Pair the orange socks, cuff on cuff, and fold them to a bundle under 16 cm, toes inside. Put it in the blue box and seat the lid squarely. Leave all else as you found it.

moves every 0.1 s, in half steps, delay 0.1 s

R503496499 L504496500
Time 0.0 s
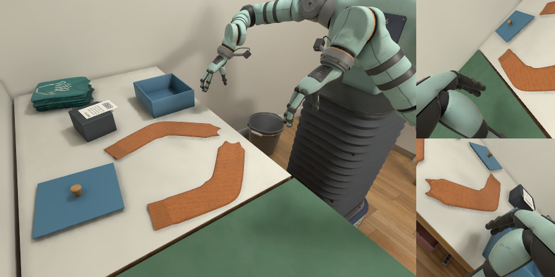C537 R507609480500600500417500444080t513490603i518589604m503590605e547562565 L554576375500600500583500556081t513510603i518411604m503410605e629576365

B501501497
B504503490
B508505481
R501498498 L501500498 B512508471
B515510461
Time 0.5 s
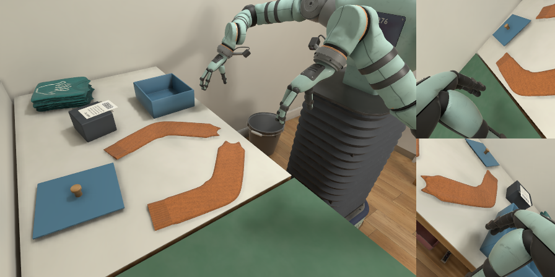C537 R506608483500600500415500447080t513490603i518589604m503590605e549562566 L549576377500600500585500553081t513510603i518411604m503410605e625576363

B518512453
L503496499 B522514446
B525516439
B527517433
B529518428
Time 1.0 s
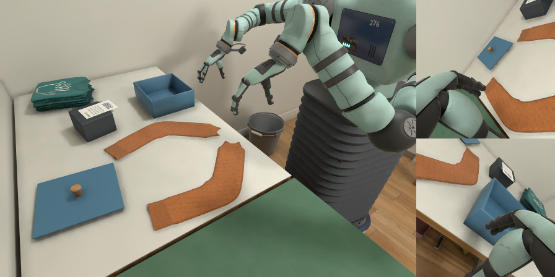C537 R504609500500600500406500466080t513490603i518589604m503590605e562562572 L525576387500600500594500534081t513510603i518411604m503410605e598576358

B531519425
B532519423
B532520421
B532520421
B531519423
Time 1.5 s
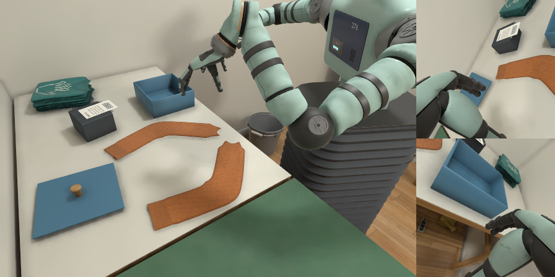C537 R507609524500600500400500495080t513490603i518589604m503590605e583562576 L493576409500600500600500505081t513510603i518411604m503410605e556576361

B530518426
B528518429
B526517434
B524515441
B522513447
